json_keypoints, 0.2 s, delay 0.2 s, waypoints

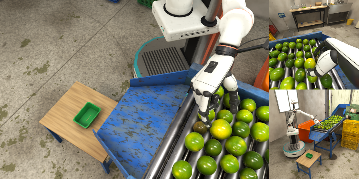R 228 746 544, -18 58 -79, 97 24 -5, 53, tips 21 15 177, 21 116 178, 9 61 105, -14 57 94, -30 56 85. Camera 572 959 1139, -14 -54 -83, -97 25 0
{"arm": {"points": [250.0, 675.9, 638.9, 192.5, 737.1, 545.7, 263.3, 754.4, 542.0], "thumb": [21.4, 14.6, 176.6], "index": [21.0, 116.3, 177.6], "middle": [8.6, 61.4, 105.3], "ring": [-13.9, 57.2, 93.9], "little": [-30.2, 55.8, 84.7]}}

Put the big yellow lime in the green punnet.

{"arm": {"points": [243.9, 680.7, 618.6, 189.0, 743.8, 525.1, 260.0, 759.8, 522.6], "thumb": [21.4, 15.4, 176.5], "index": [21.1, 117.4, 177.6], "middle": [8.6, 61.2, 105.4], "ring": [-14.0, 57.8, 93.6], "little": [-30.2, 55.2, 84.6]}}
